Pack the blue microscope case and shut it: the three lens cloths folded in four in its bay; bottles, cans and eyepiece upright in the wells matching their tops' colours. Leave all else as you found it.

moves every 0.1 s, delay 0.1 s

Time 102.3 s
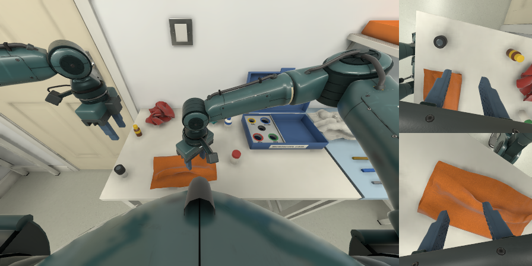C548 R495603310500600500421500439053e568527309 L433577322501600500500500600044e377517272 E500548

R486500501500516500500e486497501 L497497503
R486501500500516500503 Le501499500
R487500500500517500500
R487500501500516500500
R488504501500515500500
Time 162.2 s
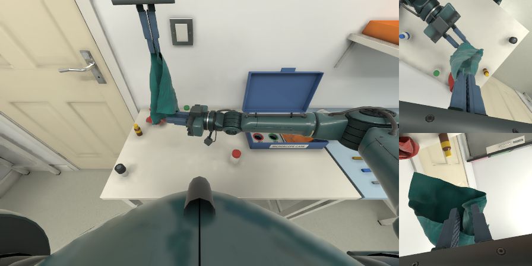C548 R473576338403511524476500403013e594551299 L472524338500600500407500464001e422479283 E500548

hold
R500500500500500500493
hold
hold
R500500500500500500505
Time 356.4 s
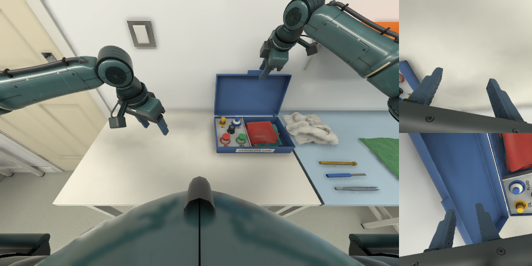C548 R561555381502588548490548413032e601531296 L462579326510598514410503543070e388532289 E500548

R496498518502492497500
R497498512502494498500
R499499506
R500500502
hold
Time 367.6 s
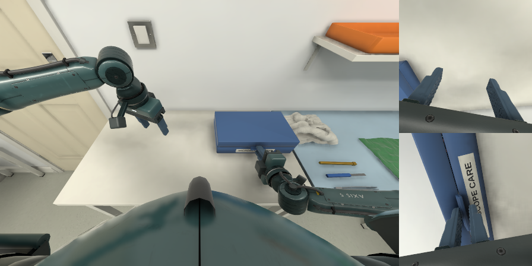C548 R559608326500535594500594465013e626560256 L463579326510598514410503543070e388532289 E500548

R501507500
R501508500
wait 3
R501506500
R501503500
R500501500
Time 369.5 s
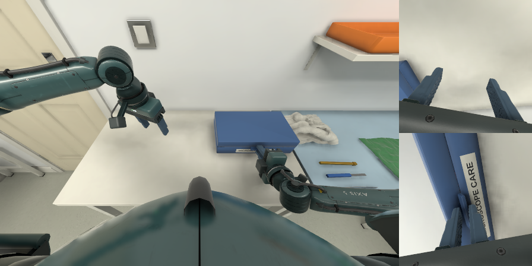C548 R559607326500538592500592462013e626558256 L462579326510598514410503543070e388532289 E500548

hold
hold
R500500500
R500502500501500500507
R500502499
R500503496500500500504
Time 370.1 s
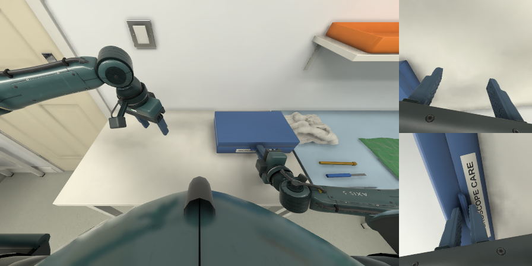C548 R559606326500537593500593463020e626559256 L462579326510598514410503543070e388532289 E500548

R500502493
R500500491
R500500489
R500500489
R500500493
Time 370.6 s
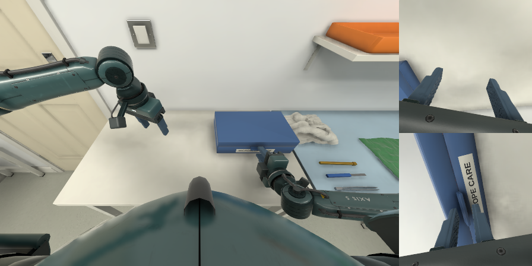C548 R559607322500537593500593463022e627559254 L462579326510598514410503543070e388532289 E500548

R500500497500500500503
hold
hold
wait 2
B496500500
B484500500
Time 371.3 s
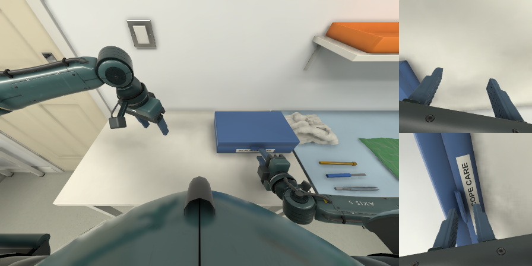C548 R559607320500537593500593463025e627559253 L462579326510598514410503543070e388532288 E500548

B469500500
B455500500
B447500501
B447500501
B453500500
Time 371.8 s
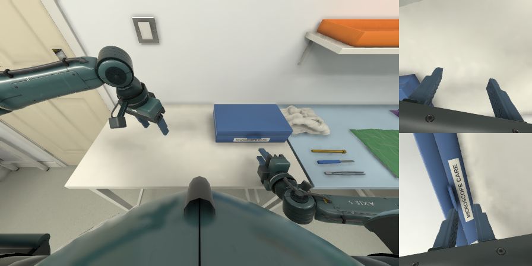C548 R559607320500537593500593463025e627559254 L462579326510598514410503543070e388532289 E500548

B464500500
B480500500
hold
hold
hold
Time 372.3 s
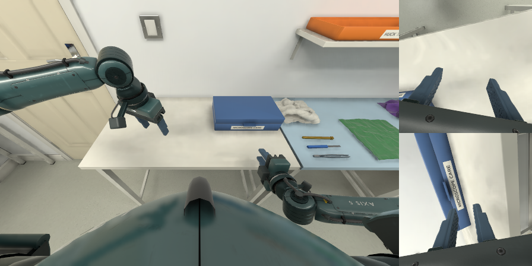C548 R559607320500537593500593463025e627559254 L462579326510598514410503543070e388532289 E500548

hold
hold
hold
hold
R500495500e500495500 L500495500e500495500
R500488500e500488500 L500488500e500488500
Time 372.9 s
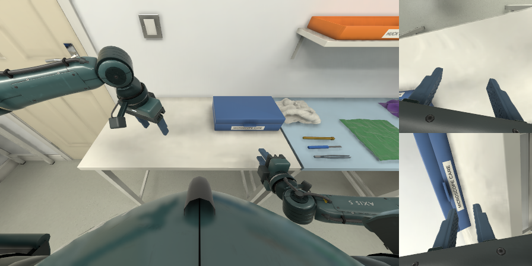C548 R559607320500537593500593463025e627558254 L462579326510598514410503543070e388531289 E500548

R500480500e500481500 L500480500e500481500
R500475500e501477499 L500475500e500477500
R500473500e501476499 L500473500e500476500
R500476500e501477500 L500476500e500478500
R500480500e500479500 L500480500e500480500
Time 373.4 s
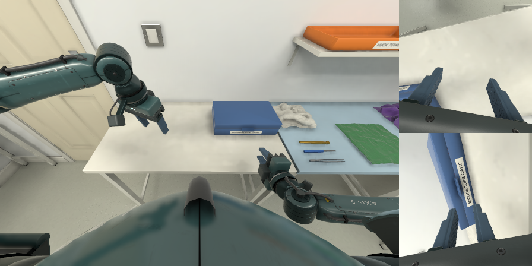C548 R559605320500537593500593463025e627557253 L462577326510598514410503543070e388530289 E500548

R500481500e500480500 L500481500e500479500
R500484500e499481501 L500484500e500481500
R500490500e499487501 L500490500e500487500
hold
hold
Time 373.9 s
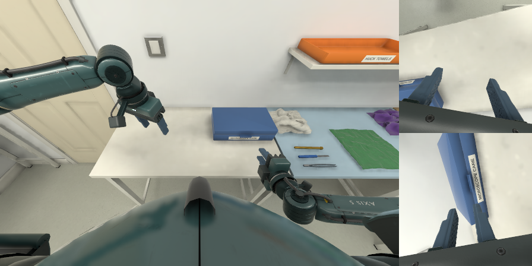C548 R559607320500537593500593463025e627559254 L463579326510598514410503543070e388532289 E500548

hold
hold
R500499500500500500540
R500500500500500500540
R500500500500500500540
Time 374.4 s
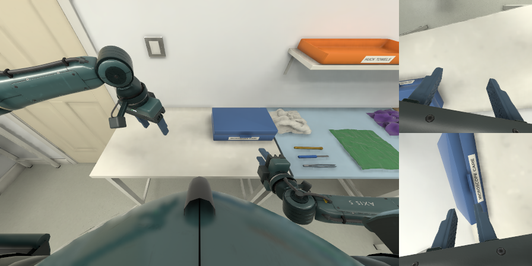C548 R559607320500537593500593463041e627559254 L462579326510598514410503543070e388532289 E500548

R500500500500500500540
R500500500500500500540
R500500500500500500540
R500500500500500500540
R500500500500500500540
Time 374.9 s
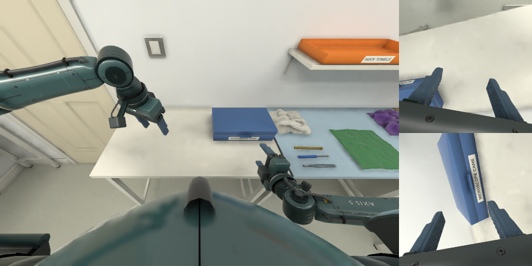C548 R559607320500537593500593463077e627559254 L462579326510598514410503543070e388532289 E500548

R500500500500500500533
hold
hold
hold
hold
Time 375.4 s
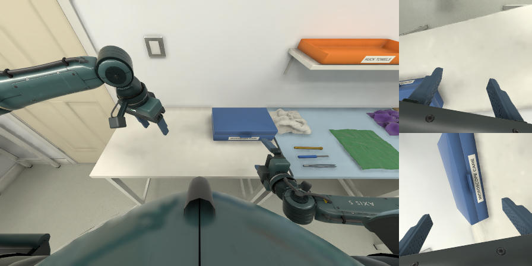C548 R559607320500537593500593463110e627559254 L462579326510598514410503543070e388532289 E500548

hold
hold
hold
hold
hold
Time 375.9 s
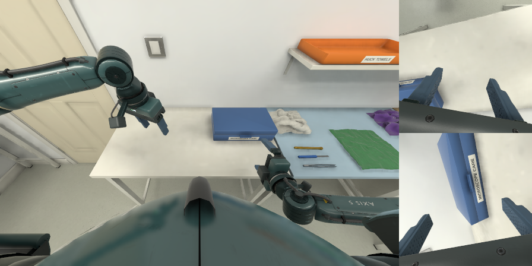C548 R559607320500537593500593463110e627559254 L462579326510598514410503543070e388532289 E500548

hold
hold
hold
hold
hold
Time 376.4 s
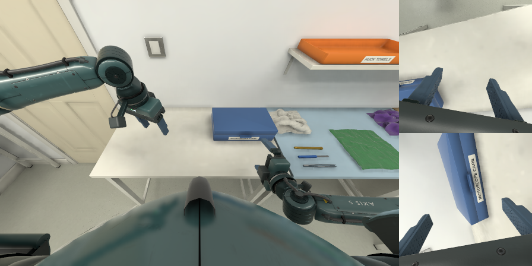C548 R559607320500537593500593463110e627559254 L462579326510598514410503543070e388532289 E500548

done
